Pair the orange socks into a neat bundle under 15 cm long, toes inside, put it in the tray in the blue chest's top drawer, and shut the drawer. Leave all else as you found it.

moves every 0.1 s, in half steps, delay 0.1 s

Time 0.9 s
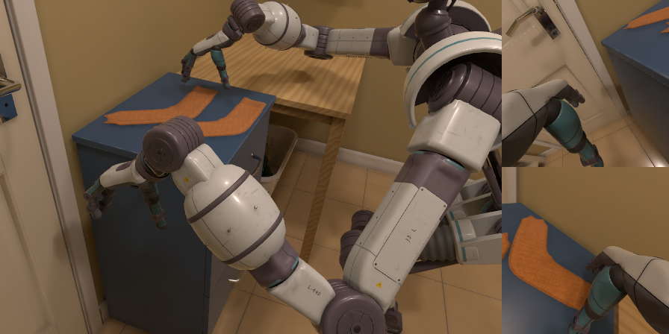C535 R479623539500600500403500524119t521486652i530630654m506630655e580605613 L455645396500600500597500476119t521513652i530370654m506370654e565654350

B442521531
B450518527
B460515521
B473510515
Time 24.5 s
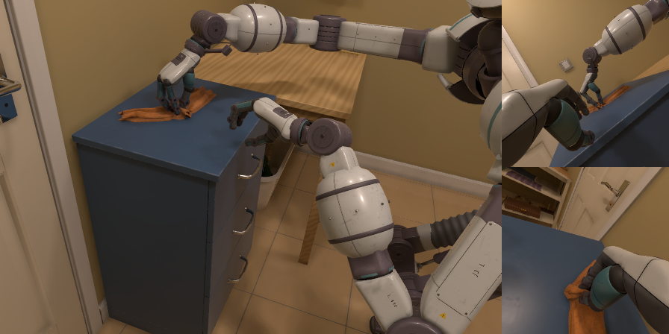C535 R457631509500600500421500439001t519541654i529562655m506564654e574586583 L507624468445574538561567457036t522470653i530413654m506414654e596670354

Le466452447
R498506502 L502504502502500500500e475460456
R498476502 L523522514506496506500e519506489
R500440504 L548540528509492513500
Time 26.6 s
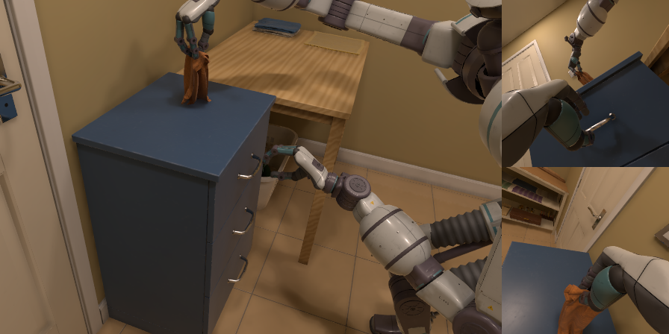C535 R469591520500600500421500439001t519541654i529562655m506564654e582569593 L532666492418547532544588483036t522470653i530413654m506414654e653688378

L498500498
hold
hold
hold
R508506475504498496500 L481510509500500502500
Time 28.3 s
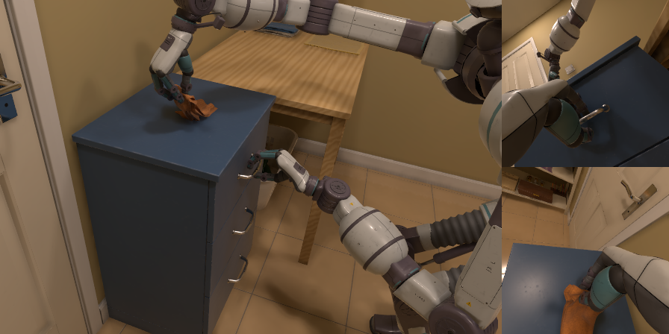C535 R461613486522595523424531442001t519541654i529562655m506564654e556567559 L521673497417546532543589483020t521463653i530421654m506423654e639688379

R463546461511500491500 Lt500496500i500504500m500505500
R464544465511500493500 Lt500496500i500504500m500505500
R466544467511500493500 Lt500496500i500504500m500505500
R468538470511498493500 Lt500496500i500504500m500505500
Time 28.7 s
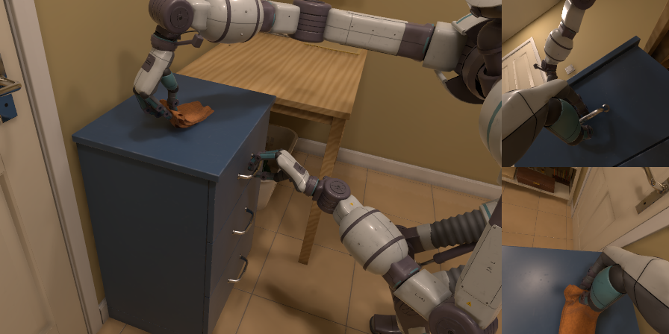C535 R454622479528591529427540445001t519541654i529562655m506564654e549570543 L521673497418547532543589483010t521458653i530426654m506429654e639688379

R474530476508498495500t506532488i499480491 Lt500496500i500504500m500505500
R483518487506500496500t505521493i500493497m500500498 Lt500496500i500504500m500505500
R494508496t503498499i500514501m500517501 Lt500496500i500504500
R500502500t502482500i500528500m500523500 Lt500496500i500505500
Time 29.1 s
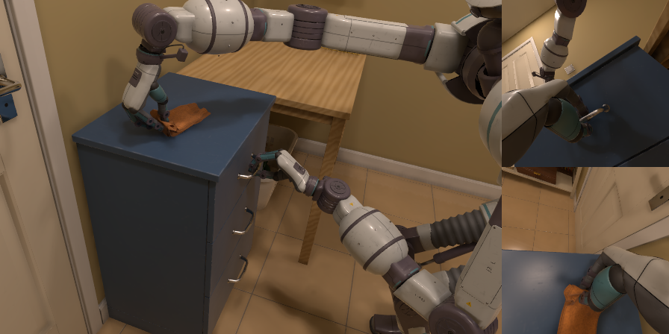C535 R450626476531589533429545447002t519542653i530563655m506565654e546571533 L520673496418547532543589483002t522454653i530430655m506434655e639688379

Rt502478501i499526500m500520500 Lt500496500i500499500m500500499
Rt501482500i500518498m500516500 Lt500498499i500502499m500502499
Rt500493499i500509499 Lt501491497i500507497m500504498
Rt500499500i500504500 Lt502482493i499514495m501508497
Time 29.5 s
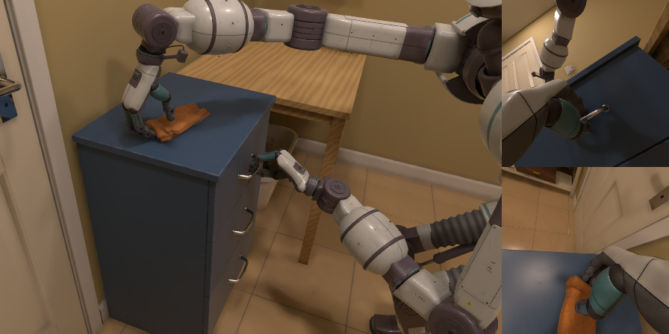C535 R450626476531589534428545447050t521522653i530591654m506592654e546571533 L520673497418547532543588483000t522449652i530431654m505436654e639688379

Rt500501500 Lt503476489i499518492m501510495
hold
R498494498t500499500i500501500m500501500 Lt502478490i500517493
R493470491t500495500i500504500m500505500 Lt502479491
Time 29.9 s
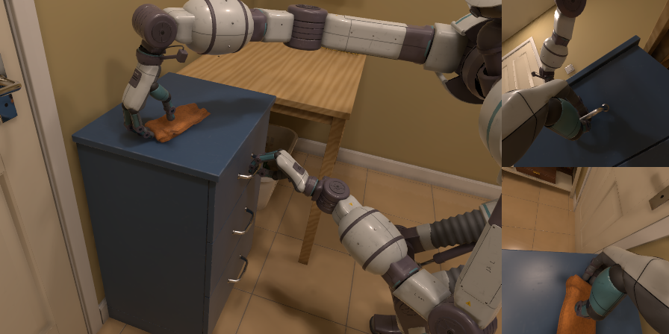C535 R450626476531589534428545447051t522522653i530594655m506593654e546571533 L520674497418547532543588483000t522446651i530433654m506438653e639688379

R487448487t500498500i500501500m500502500 Lm501507497
R489442491498498502500t500496500i500504500m500504500e495466482 Li498517493
R494456502496494502500t500494500i500506500m500506500
R503472520490484505500t500492500i500508500m500508500
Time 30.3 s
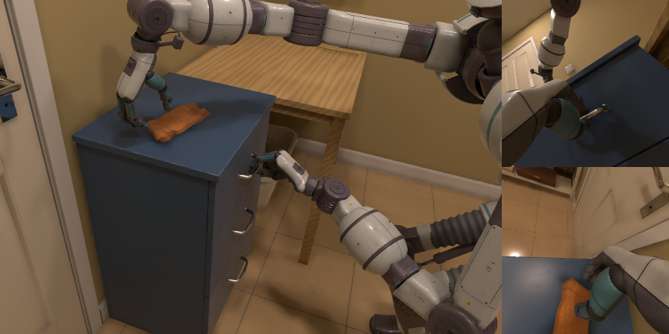C535 R448618474530589533429544446058t521519653i530597655m506597655e545567529 L520673497418547532544588483000t522447651i531433654m506439654e639688379

R510486531483476509500
R517498545479472511500
R520502550479470511500
R522506554479470509500
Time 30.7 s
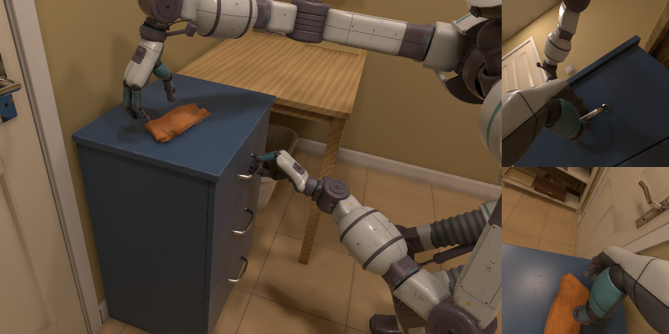C535 R450615482518595526438531428072t521512653i530604655m506604654e549570545 L520673497418547532544588483000t522447651i530433654m506439654e639688379

R520506552477470508500e533532577
R520506554477470508500
R522508554477470508500
R522508554479470509500
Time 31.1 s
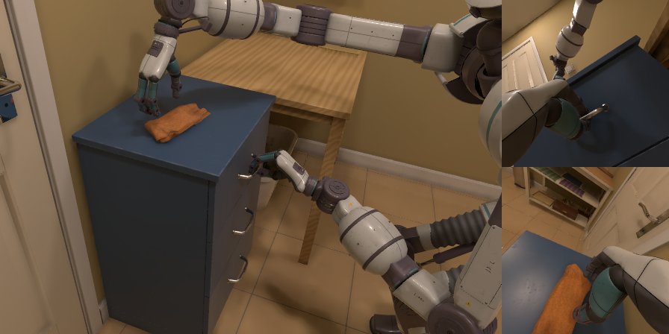C535 R453617492507599514454516413072t521512653i530604655m506604654e556577560 L520673497418547532544588483000t522447651i530433654m506439654e639688379

R520510554479470507500
R518508549479472507500
R517506543481476507500
R510504527490484503500
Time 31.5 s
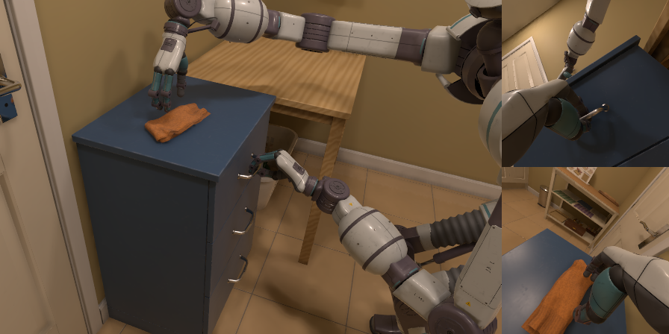C535 R457618501500600501471501404072t521512653i530604655m506604654e562584568 L520673497418547532544588483000t522447651i530433654m506439654e639688379

hold
hold
hold
R502498500500502500500
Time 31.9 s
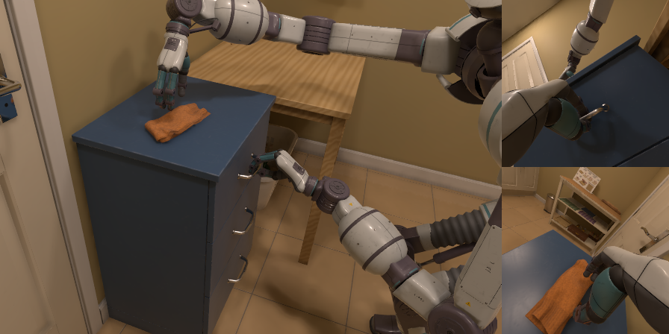C535 R457619502500600500474500403072t521512653i530604655m506604654e562585568 L520673497418547532544588483000t522447651i530433654m506439654e639688379

R506512496500508500500
R511534487500518500500
R518552479500524500500
R520552477500526500500
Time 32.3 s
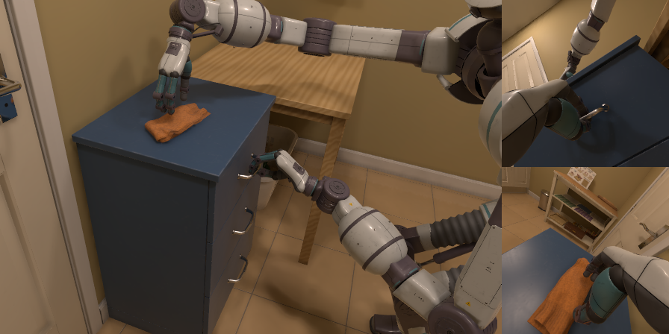C535 R459624500500600500465500407072t521512653i530604655m506604654e565589571 L520673497418547532544588483000t522447651i530433654m506439654e639688379

R515540481500522500500
R511530487500516500500
R507522492500508500500
R504516498
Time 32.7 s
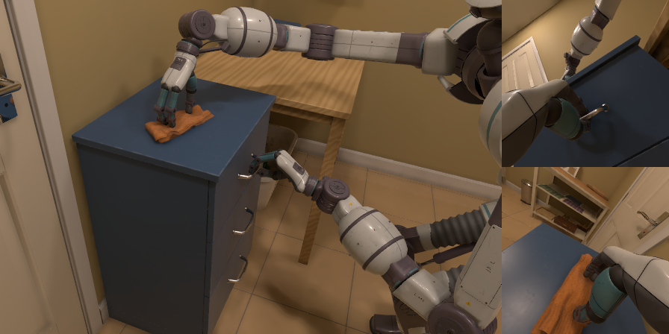C535 R461630497500600500454500411072t521512653i529603655m506604654e568592575 L520673497418547532544588483000t522447651i530433654m506439654e639688379

hold
R500514500t500503500i501500500
Rt500506500i500497500m500496500
Rt500507500i500495500m500495500
R502514500502500498500i500495500
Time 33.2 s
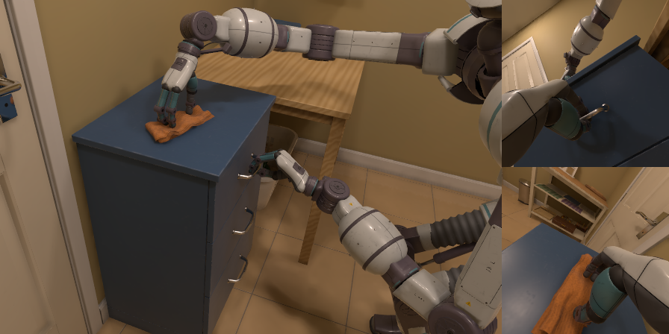C535 R461630497499600499453499412068t521514653i530602655m506603654e568593575 L520673497418547532543588483000t522447651i530433654m506439654e639688379

Rt501504500i500495500m500496500
Rt501504500i500495500m500496501 Lt503480492m500507496
Ri500495500m500496501
Rt501504500i500495500m500496500
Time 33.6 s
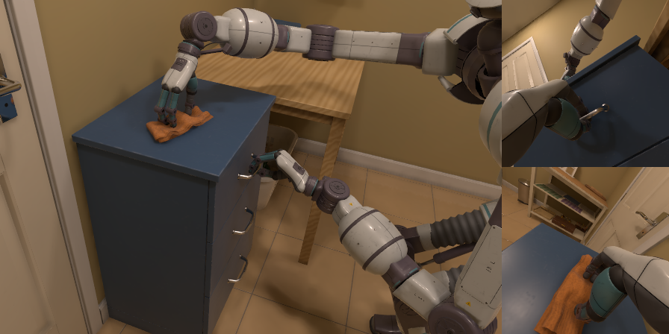C535 R461630497499600499453499412061t521518653i529598655m506599654e568593575 L520673497418547532543588483000t522447651i530433654m506439654e639688379

Rt500504500i501495500m500495500
Rt500504500i501495500m500495500
Rt500504500i500495500
Rt500504500i500495500m500496501
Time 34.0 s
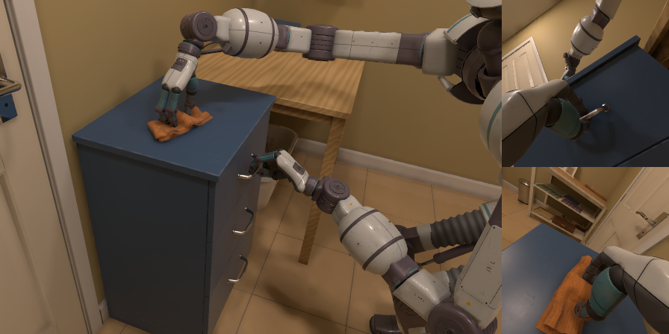C535 R461630497499600499453499412053t521521653i530594655m506594654e568593575 L520673497418547532543588483000t522447651i530433654m506439654e639688379

Rt500504500i500495500m500496501
Rt501504500i500494500m500496500
Rt501504500i500494500m500495500
Rt501505500i500494500m500495500
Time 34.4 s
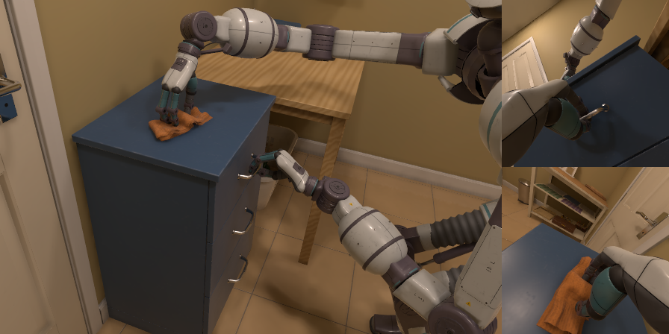C535 R461630497499600499453499412046t521524653i530589655m506590654e568593575 L520673497418547532543588483000t522447651i530433654m506439654e639688379

Ri500494500
Rt500505500i500494500m500496501
Rt500505500i500493500m500496501
Rt500505500i500493500m500496501
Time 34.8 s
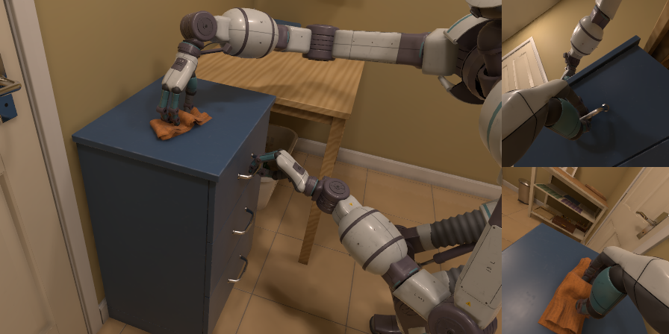C535 R461630497499600499453499412036t521527653i530583655m506584654e568593575 L520673497418547532543588483000t522447651i530433654m506439653e639688379

Rt500506500i500492499m500495500
Rt500506500i500492499m500495500
Rt500506500i500492499m500495500 Li499518492
Rt501507499i500498499m500495500
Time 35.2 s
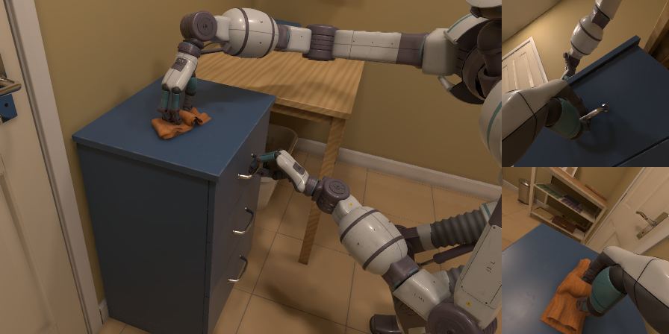C535 R461630497499600499453499412027t521531654i530577655m506579654e568593575 L520673497418547532543588483000t522447651i530433654m506439653e639688379

Rt501502499m500495500
Rm500495500
Rm500499500
Rt501514497i500494498m500498499
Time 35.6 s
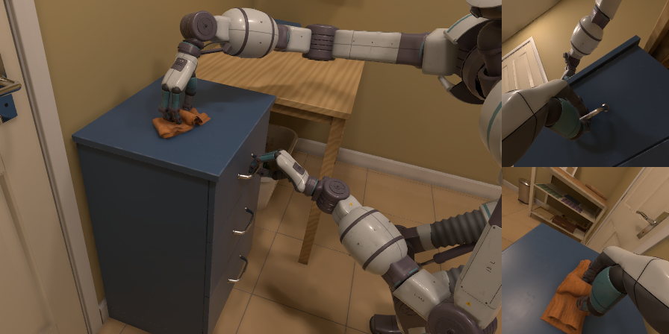C535 R461630497499600500453499412023t521531653i530576654m506574654e568592575 L520673497418547532543588483000t522447652i531433654m506439653e639688379

Rt502524494i500487496m500495497
Rt503531491i500483494m500492497
hold
hold
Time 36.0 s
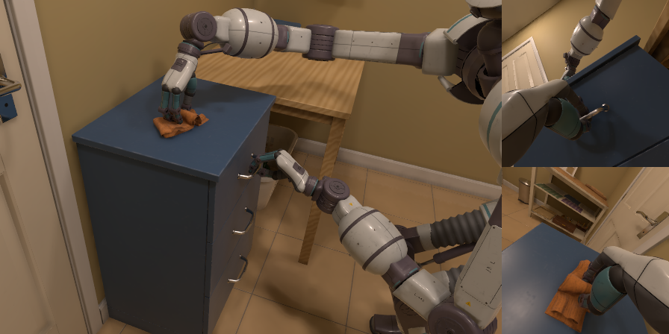C535 R461630497499600500453499412013t521539652i530572653m506573653e568593575 L520673497418547532544588483000t522447652i531433654m506439653e639688379

Rt504525492i499485495
Rm501492498
Rm501492497
Rt504526491i499484494m501491497
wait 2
R500506502i499484494m500491497 L506498498
R500476504 L523498494
R500440504t504527491 L543498485
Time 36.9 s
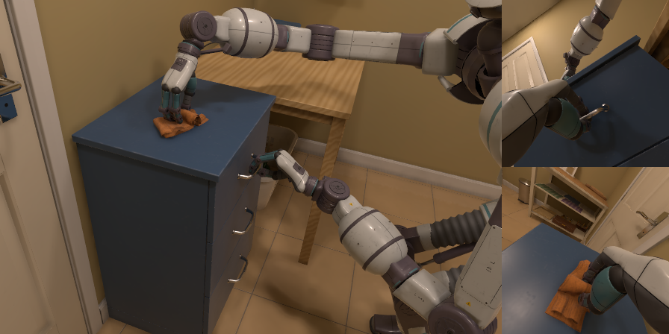C535 R461629497500600500453500412013t521539653i530571654m506573654e568592574 L521674496418547532544588483000t522446651i531433654m506439654e640688379

R504412500i500483494 L574498475
R514402495m500490497e494452504 L603496467t502479491i498518493e574490449
R537412487e505458516 L619496460e583484440
R558424480t504528490i498483493m501490496e518466529 L619496461e583478438
